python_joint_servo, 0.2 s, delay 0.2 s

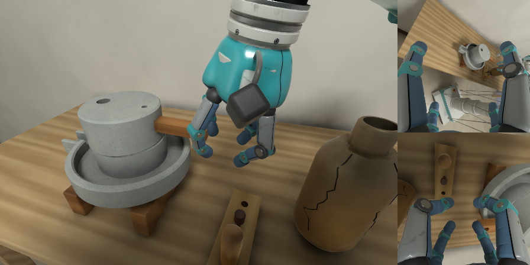R joints 60 42 -60 131 66 -98 80, 343 -123 195, 18 8 -98, 96 22 19, 43, tips 0 -28 123, 28 0 123, 0 28 122, -28 0 123. L joints 14 82 23 85 -56 91 -44, 412 494 455, 44 -69 -58, 36 -45 82, 126, tips 0 73 123, 73 0 123, 0 -73 123, -73 0 123. Torso joints 521. Base. Head -18 32. Camera 161 -27 337, 81 -26 -53, -30 -95 0
right.servo_j([1.051, 0.740, -1.045, 2.287, 1.144, -1.711, 1.391])
right.gripper.move(0.043)
right.move_thumb(0.000, -0.028, 0.123)
right.move_index(0.028, 0.000, 0.123)
right.move_middle(0.000, 0.028, 0.122)
right.move_ring(-0.028, 0.000, 0.123)
left.servo_j([0.237, 1.438, 0.409, 1.487, -0.970, 1.590, -0.760])
left.gripper.move(0.126)
left.move_thumb(0.000, 0.073, 0.123)
left.move_index(0.073, 0.000, 0.123)
left.move_middle(0.000, -0.073, 0.123)
left.move_ring(-0.073, 0.000, 0.123)
torso.move(0.521)
base.move(0.000, 0.000, 0.000)
head.move(-0.308, 0.557)

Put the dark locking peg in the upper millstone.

right.servo_j([0.946, 0.765, -1.156, 2.200, 1.118, -1.642, 1.278])
right.move_middle(0.000, 0.029, 0.122)
left.servo_j([0.236, 1.437, 0.410, 1.487, -0.970, 1.590, -0.761])
left.move_index(0.074, 0.000, 0.123)
left.move_middle(0.000, -0.073, 0.124)
left.move_ring(-0.073, 0.000, 0.122)
head.move(-0.307, 0.557)
